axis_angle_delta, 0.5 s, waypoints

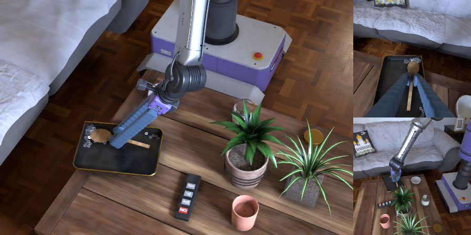R 8 -864 39, -54 -9 -84, -18 98 1, 11. Camera 649 -1712 1427, -28 56 -78, 90 43 -2

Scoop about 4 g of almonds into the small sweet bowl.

position: 0.0 0.0 0.0; gripper: 0.0
